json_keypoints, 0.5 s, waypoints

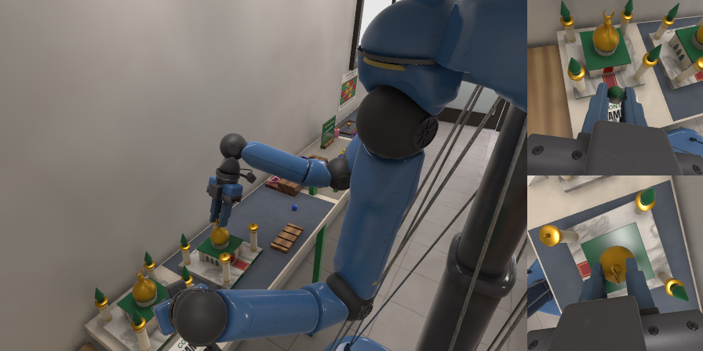R 521 143 158, 5 33 -94, 99 -14 0, 27. L 394 439 192, 70 -29 -65, -38 -92 0, 19. Base. Camera -8 714 754, 47 -72 -50, -84 -54 -1
{"right": {"points": [515.7, 103.2, 271.3, 498.3, 146.6, 158.3, 544.5, 140.2, 158.4]}, "left": {"points": [309.7, 473.8, 270.4, 386.4, 421.1, 192.3, 401.2, 456.9, 192.3]}, "base": [0.0, 0.0, 0.000]}

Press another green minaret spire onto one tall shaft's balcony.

{"right": {"points": [504.5, 33.4, 315.5, 489.9, 81.9, 203.5, 542.1, 69.4, 204.1]}, "left": {"points": [346.5, 371.2, 289.1, 411.7, 326.5, 198.3, 420.9, 344.3, 198.4]}, "base": [0.1, 0.1, 0.000]}
